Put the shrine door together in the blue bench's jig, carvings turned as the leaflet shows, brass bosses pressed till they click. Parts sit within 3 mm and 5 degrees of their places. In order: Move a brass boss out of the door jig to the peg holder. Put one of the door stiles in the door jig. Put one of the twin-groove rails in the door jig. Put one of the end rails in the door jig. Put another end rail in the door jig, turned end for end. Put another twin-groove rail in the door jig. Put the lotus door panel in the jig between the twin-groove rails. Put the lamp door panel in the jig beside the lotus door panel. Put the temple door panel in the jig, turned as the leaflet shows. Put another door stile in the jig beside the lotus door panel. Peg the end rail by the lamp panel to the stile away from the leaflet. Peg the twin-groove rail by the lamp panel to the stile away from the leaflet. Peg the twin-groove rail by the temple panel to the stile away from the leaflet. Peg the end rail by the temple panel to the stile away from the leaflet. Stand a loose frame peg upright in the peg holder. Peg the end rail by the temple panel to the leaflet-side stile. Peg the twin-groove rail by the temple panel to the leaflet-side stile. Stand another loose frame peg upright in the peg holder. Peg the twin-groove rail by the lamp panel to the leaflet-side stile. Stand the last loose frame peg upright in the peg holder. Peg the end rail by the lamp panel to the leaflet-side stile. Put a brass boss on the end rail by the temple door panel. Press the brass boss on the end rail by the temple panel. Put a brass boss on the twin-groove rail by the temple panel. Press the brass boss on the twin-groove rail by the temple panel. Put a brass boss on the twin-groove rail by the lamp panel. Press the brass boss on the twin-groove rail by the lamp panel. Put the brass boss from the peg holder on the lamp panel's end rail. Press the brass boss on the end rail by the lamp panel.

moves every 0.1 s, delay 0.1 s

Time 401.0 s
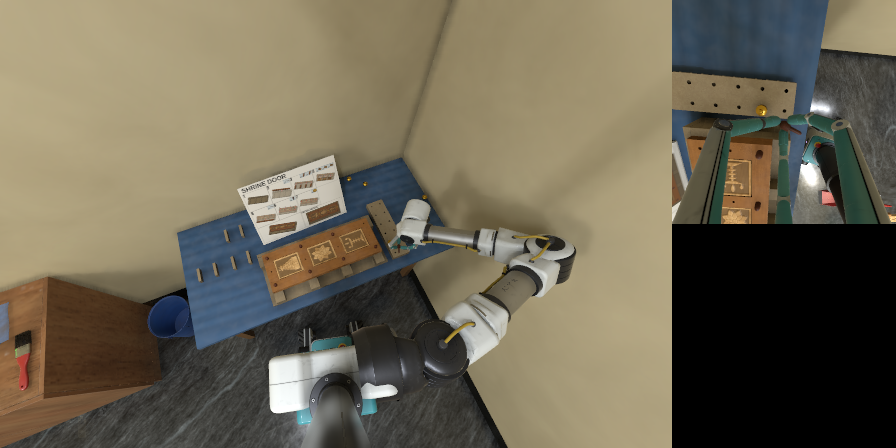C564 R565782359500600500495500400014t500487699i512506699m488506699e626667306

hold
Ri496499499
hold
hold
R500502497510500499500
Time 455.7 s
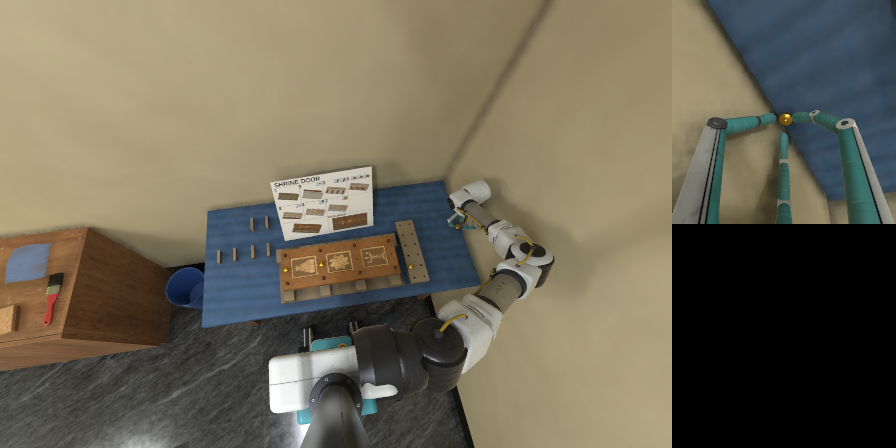C564 R640797391518598502438510578029t500479699i518510700m482510700e621681307

hold
hold
hold
hold
hold
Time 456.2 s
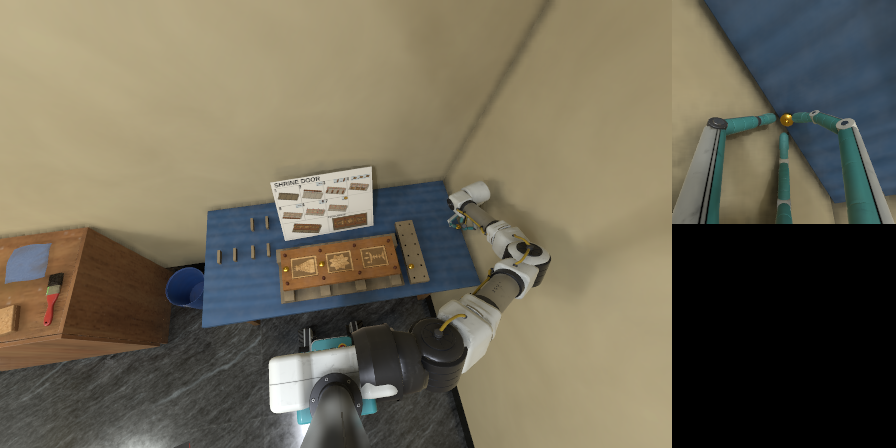C564 R640797391519598503439510578029t500479699i518510700m482510700e621681307

hold
hold
R498497498
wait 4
R498503501
R498508503
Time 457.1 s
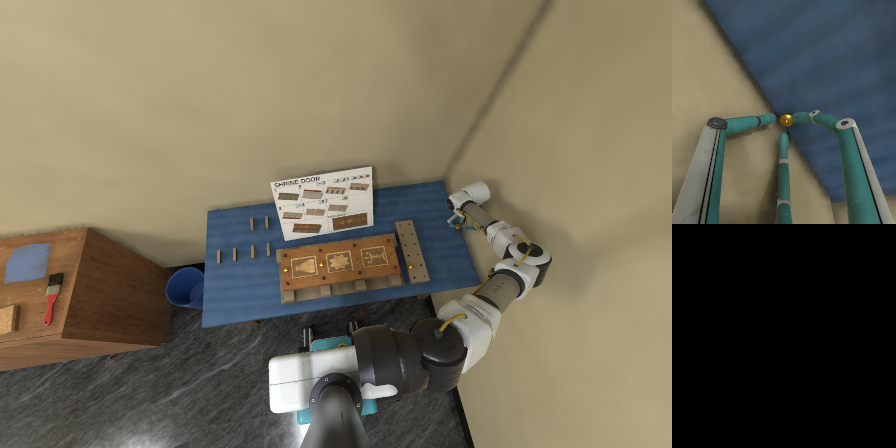C564 R640797391519598503439510578029t500479699i518510700m482510700e621681307

R498512503e487509513
R499513501
R500512500
R501510499
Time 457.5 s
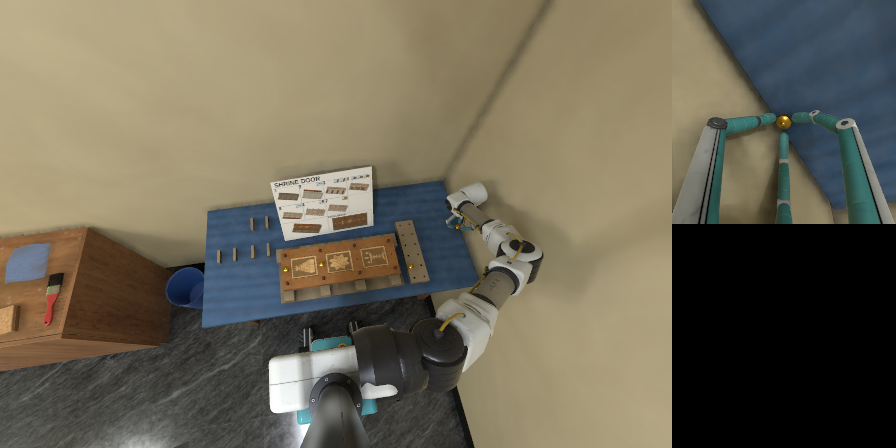C564 R640802392519598502439510578029t500479699i518510700m482510700e618684310

hold
R500502498
hold
Rt500502500i498499500m503499500
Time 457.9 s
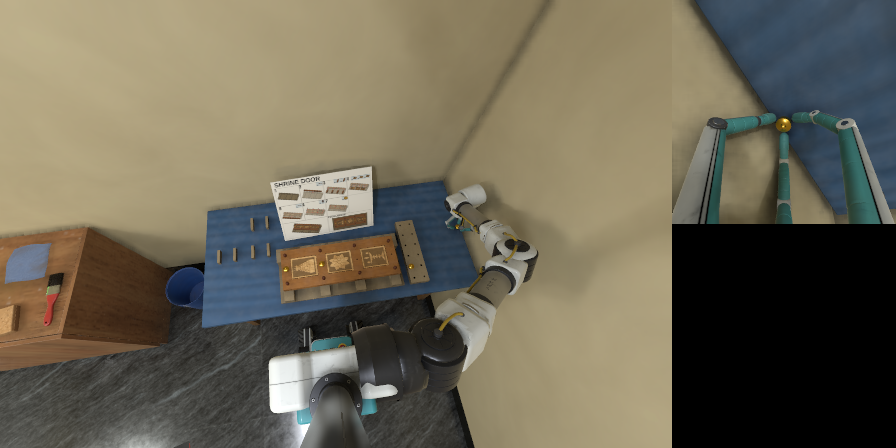C564 R641804392519598503439510578029t500479699i518510700m482510700e617685311

Rt500504500i496498500m505497500
Rt500504500i496498500
Rt500504500i496498500m504497500
Rt500501500i498499499m502499499
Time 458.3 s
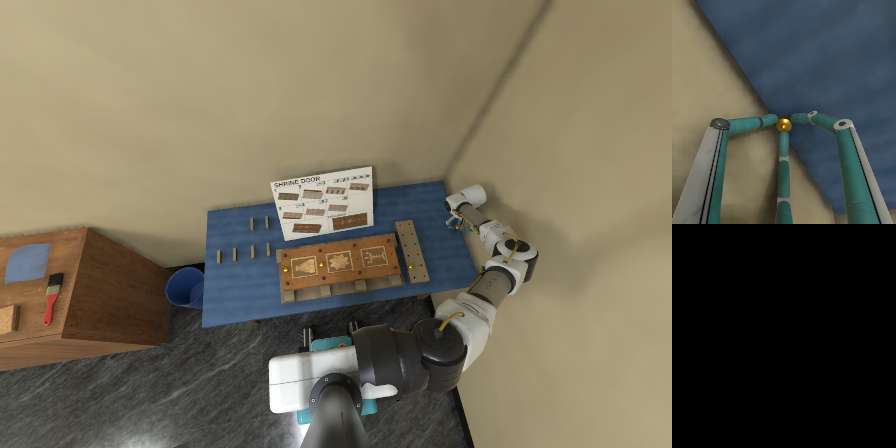C564 R641804392519598503439510578022t500483699i515509700m485508700e617685311

Rt500503499i495497498m505497498
hold
hold
R495490497
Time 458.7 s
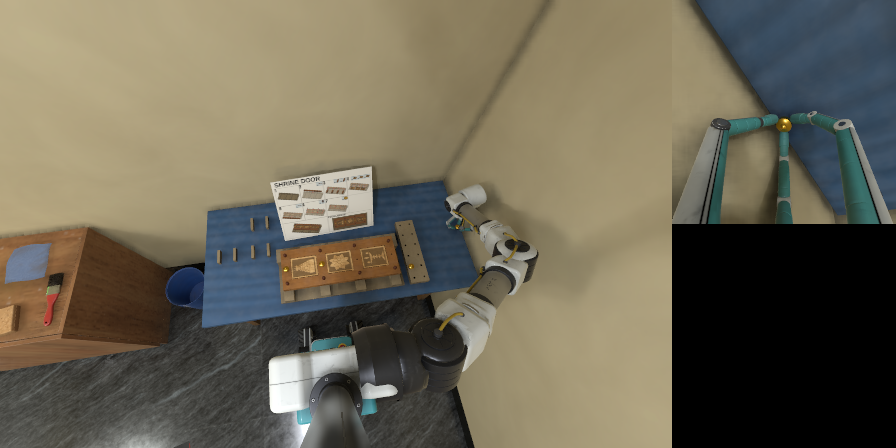C564 R641804392519598503439510578021t500483699i515509699m486508700e617685311

R489482494
R474478486
R458479478
R447481472
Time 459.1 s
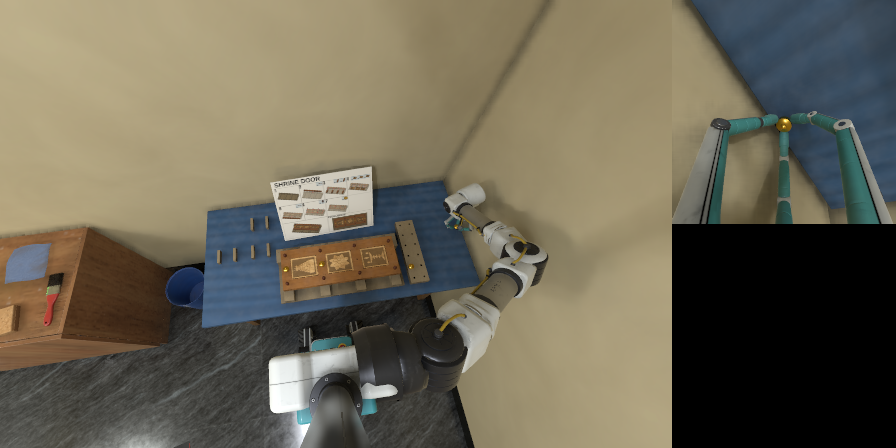C564 R634799388519598503439510578021t500483699i515509699m486508700e622680306

R442482469
R440483468
R440483468e509491489
R440483468e506491494
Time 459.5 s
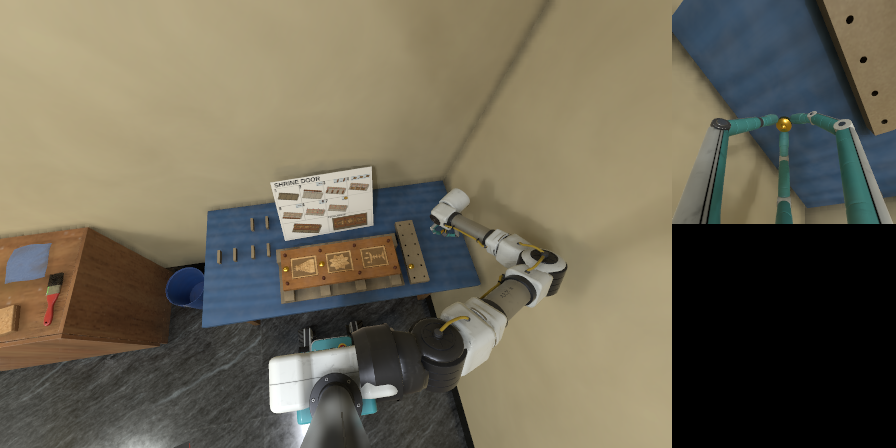C564 R614793378519598503439510578021t500483699i515509699m486508700e627677300

R440483469e504495495
R440483469e502497498
R440484468
R440484468
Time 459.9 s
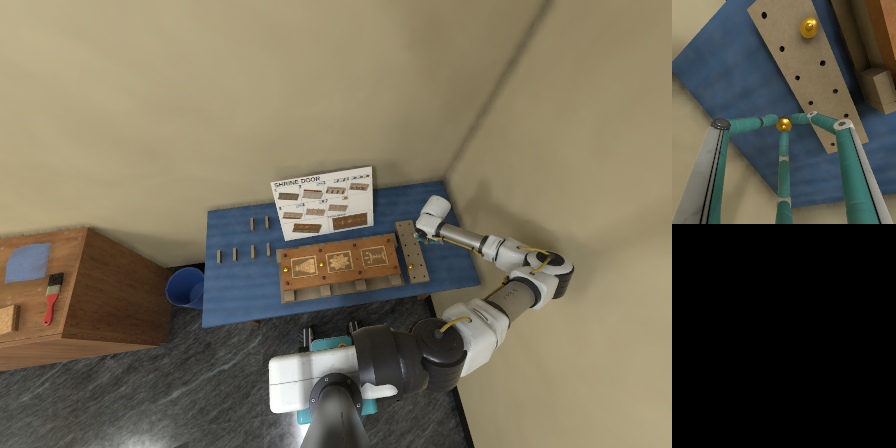C564 R594788368519598503439509578021t500483699i515509699m486508700e628675299

R440484469
R440484468
R440484469
R440484470
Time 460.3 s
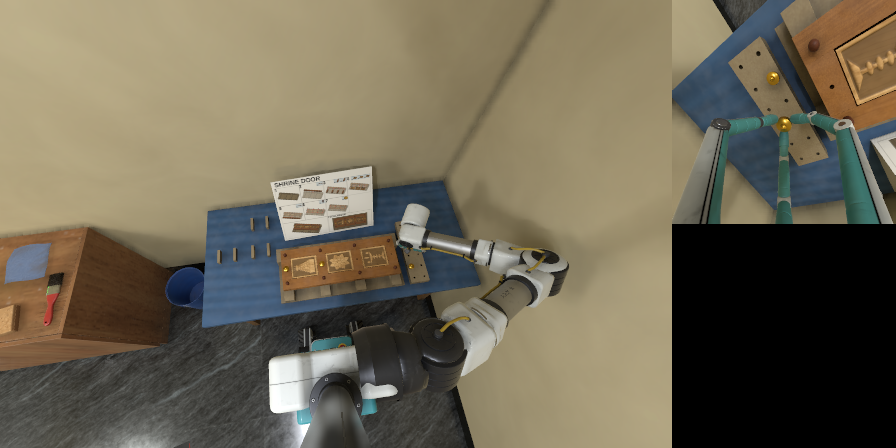C564 R574783357519598503439509578021t500483699i515509699m486508700e626678302

R439485472
R437487476e479513524
R435489480e472516529
R433492487e466517533
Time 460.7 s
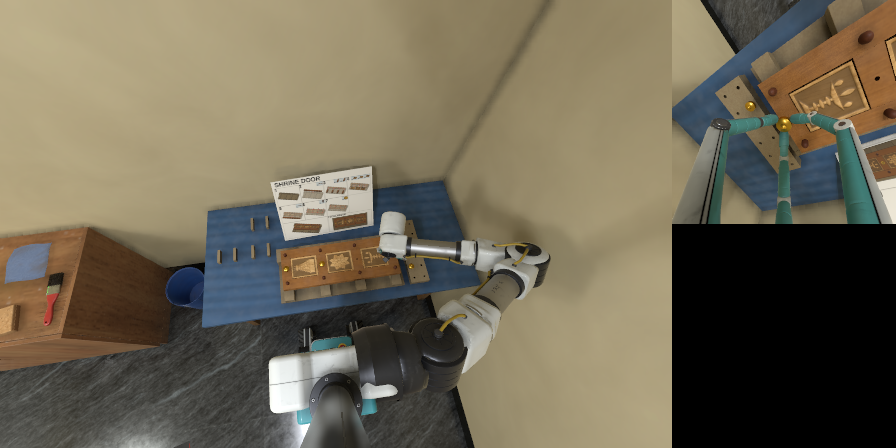C564 R553779349519598503439509578021t500483699i515509699m486508700e619683310

R432495492e460519535
R433498497
R437501499
R450505500
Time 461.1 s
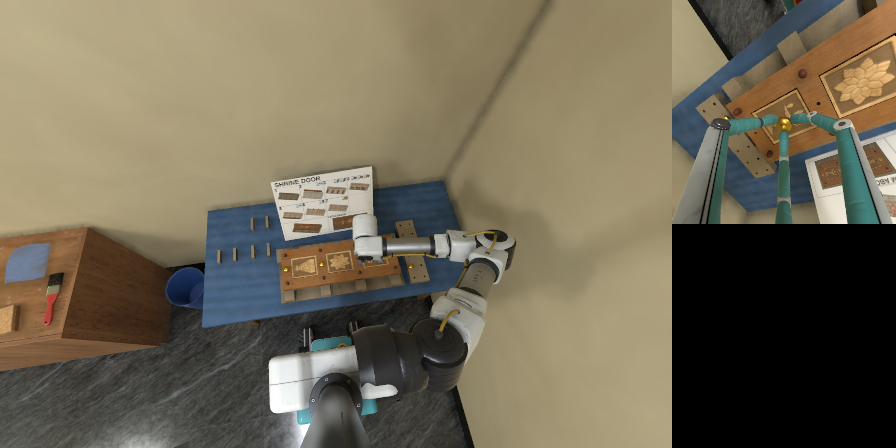C564 R531778347519598503439510578021t500483699i515509699m486508700e604690322

R465508500500500501500
R481506499
R492503499
hold
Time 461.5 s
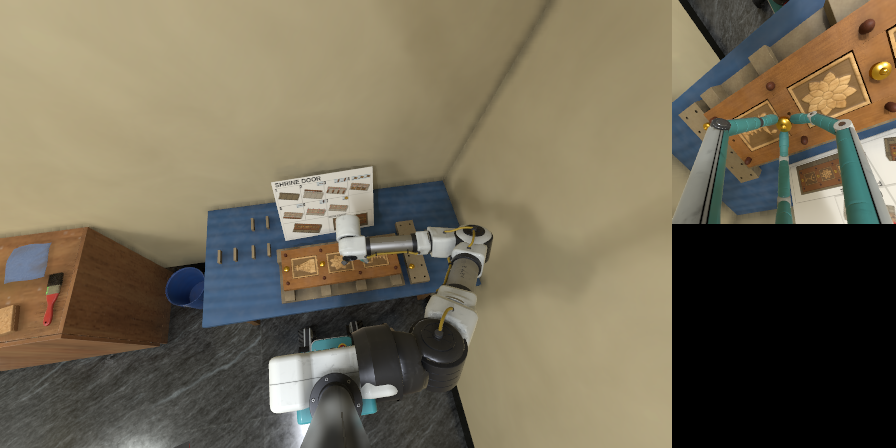C564 R523780347518598502439510578021t500483699i515509699m486508700e597694326

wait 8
R499499499
hold
hold
R499507499
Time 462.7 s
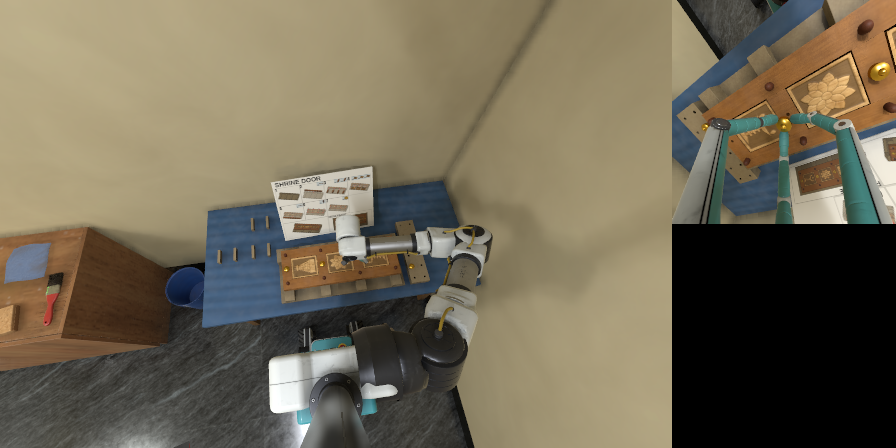C564 R522781347518598503439509578021t500483699i515509699m486508700e597694326

R499514500500500499500
R499517500
R499514500
R499510499
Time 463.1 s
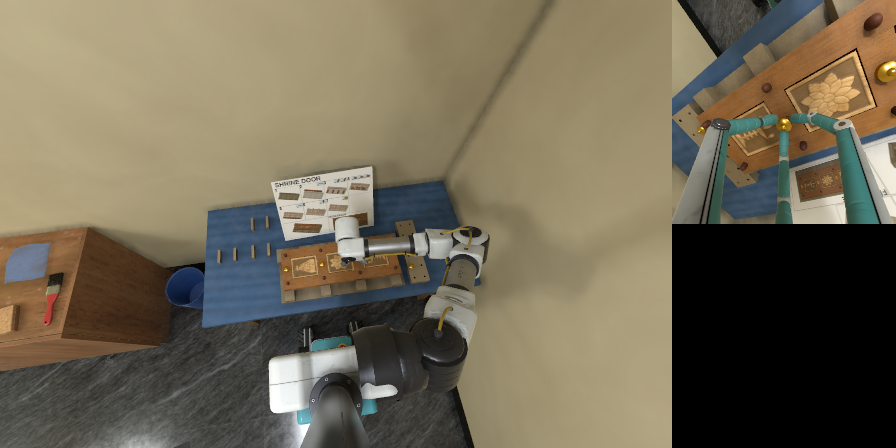C564 R523786348519598502439510578021t500483699i515509699m486508700e596696325

R499508499
hold
hold
hold
